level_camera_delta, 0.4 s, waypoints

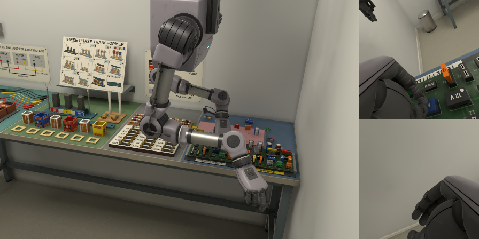R 282 734 920, 11 99 -9, 43 -13 -89, 17, tips 15 31 124, 22 63 125, 5 62 125, -11 40 66, -27 38 59. L 207 815 1448, -3 100 -1, -1 1 100, 0, tips 15 -42 122, 21 -51 124, 5 -44 63, -12 -42 56, -28 -39 52. Base. Camera 844, 1 42 91, 100 -3 0

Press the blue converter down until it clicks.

R499499499499499500499t500500500i500501500m500500500r500500500l500500499 L499502500500500500500t501496499i499504498m500500503r500500502l500500501 B500500500
